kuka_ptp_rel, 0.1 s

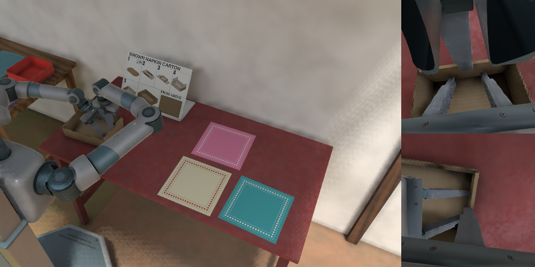R joints 100 29 -94 104 -82 89 -104, 578 -105 878, 1 0 -100, -2 -100 0, 0. L joints 88 25 -94 102 100 -47 -20, 580 -89 827, -1 -64 -77, -100 1 0, 61. Torso joints 552. Base. Camera -519 -985 2158, 67 23 -70, 34 -94 2

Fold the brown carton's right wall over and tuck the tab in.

R: PTP_REL {A1 0.24, A2 -0.08, A3 0.15, A4 -0.07, A5 0.26, A6 0.22, A7 0.02}
L: PTP_REL {A1 -0.01, A2 0.27, A3 0.07, A4 0.16, A5 0.06, A6 -0.06, A7 -0.13}
